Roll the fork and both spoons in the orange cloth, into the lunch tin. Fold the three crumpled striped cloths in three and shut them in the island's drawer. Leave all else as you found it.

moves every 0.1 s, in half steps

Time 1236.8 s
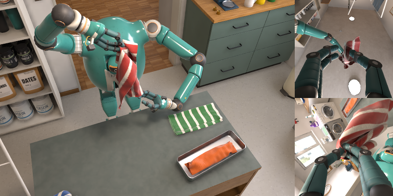C550 R469658449574565515433572519000t500494646i512505648m488505647e385672477 L489756464422444473533500406026t500522645i512479647m488479646e567756540

hold
hold
hold
hold
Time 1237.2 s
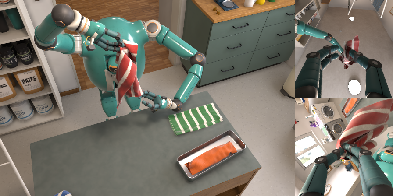C550 R469658449574565515433572519000t500494646i512505648m488505647e385672477 L489756464422444473533500406026t500522645i512479647m488479646e567756540

hold
hold
hold
hold
hold
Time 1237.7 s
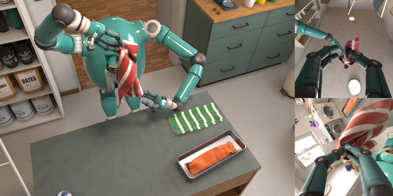C550 R469658449574565515433572519000t500494646i512505648m488505647e385672477 L489756464422444473533500406026t500522645i512479647m488479646e567756540

hold
hold
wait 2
L491492498
L480482494498500502500
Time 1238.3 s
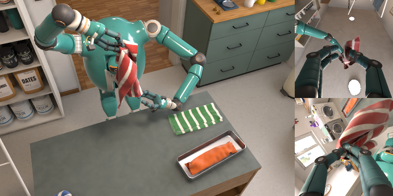C550 R469658449574565515433572519000t500494646i512505648m488505647e385672477 L487754464422444473533500406026t500522645i512479647m488479646e567756539

L476478492
L478480492500500502500
L478480492500500502500
L478480492498500502500
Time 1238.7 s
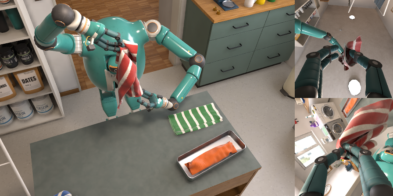C550 R469658449574565515433572519000t500494646i512505648m488505647e385672477 L482750462423442473533500406026t500522645i512479647m488479646e566756537

L478478492499500504500
L480480494
L487488496
hold
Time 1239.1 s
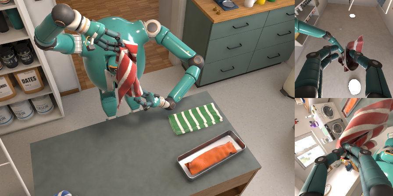C550 R468658449574565515433572519000t500494646i512505648m488505647e385672477 L479746461424441473533500406026t500522645i512479647m488479646e564757535

hold
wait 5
L496494499e499492494
L491488496
L487486496
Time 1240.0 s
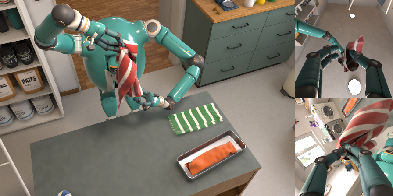C550 R469658449574565514433572519000t500494646i512505648m488505647e385672477 L478745461424441473533500406026t500522645i512479647m488479646e564755534

L487488496498500502500
L487486496
L487486494
L489486496
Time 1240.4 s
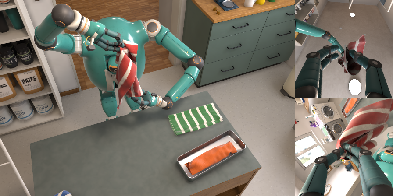C550 R469658449574565515433572519000t500494646i512505648m488505647e385672477 L475742460424440474533500406026t500522645i512479647m488479646e563756532

L489488496
L493492497
hold
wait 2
Lt500496500i500505500m500504500
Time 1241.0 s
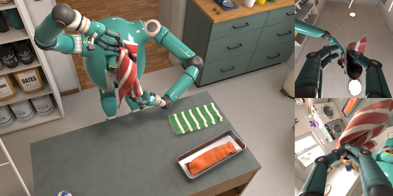C550 R469658449574565515433572519000t500494646i512505648m488505647e385672477 L474740459424440474533500406026t500522645i512479647m488479646e562755531

Lt500495500i500506500m500505500
hold
Lt500495500i500506500m500505500
Lt500495500i500506500m500505500
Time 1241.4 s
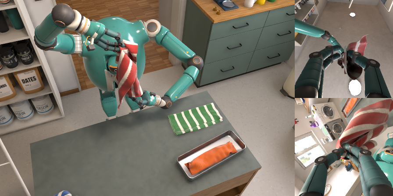C550 R469658449574565515433572519000t500494646i512505648m488505647e385672477 L474741459424440474533500406015t500517645i512485647m488484647e562755531

Lt500495500i500506500m500505500
Lt500495500i500506499m500505500
Lt500495500i500506499m500505500
Lt500495500i500506500m500505500
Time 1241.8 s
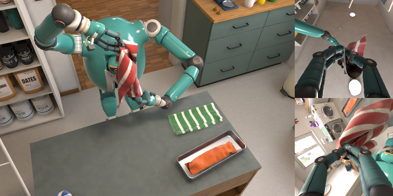C550 R469658449574565515433572519000t500494646i512505648m488505647e385672477 L474741459424440474533500406003t500511645i512492646m488490647e562755531

Lt500495500m500505500
Lt500495500i500505500m500505500
Lt500495500i500506500m500506500
Lt500494499m500507499
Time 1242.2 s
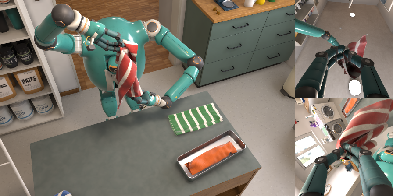C550 R469658449574565515433572519000t500494646i512505648m488505647e385672477 L474741459424440474533500406000t500508647i512495648m488493648e562755531

Lt500493497i500506497m500506497
Lt500482491i500515492m500514493
Lt500474485i500522488m500521489
Lt500471483i500524487m500523488
